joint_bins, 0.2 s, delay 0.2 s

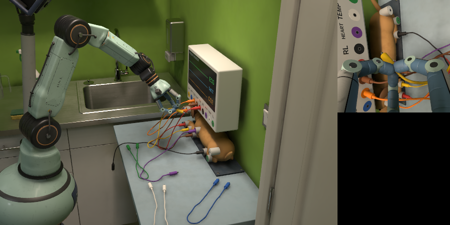R joints -27 13 109 -59 45 -71, 526 105 208, 54 -36 -76, -55 53 -64, 1, tips 0 -7 130, 9 3 133, -9 4 132. Torso joints 282. Camera 130 -1302 887, 23 88 -43, 97 -25 -1

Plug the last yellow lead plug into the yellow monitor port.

116 133 124 113 115 111 0 128 128 128 128 128 128 128 128 128 128
